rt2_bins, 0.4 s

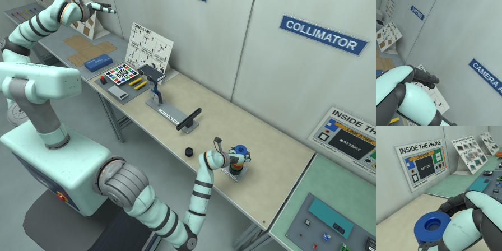R 469 -480 158, 84 6 -54, 7 -100 0, 49, tips 13 9 105, 17 71 105, 3 71 105. L 556 209 594, 77 -57 -27, -55 -82 16, 81, tips 13 10 103, 18 -89 104, 3 -89 105. Base. Camera -81 -520 955, 55 31 -78, 49 -87 0

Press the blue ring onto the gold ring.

0 119 124 121 128 128 127 144 128 128 128 128 128 128 128 128 128 129 128 128 128 128 128 0 128 128 128 128 128 128 128 128 128 128 128 128
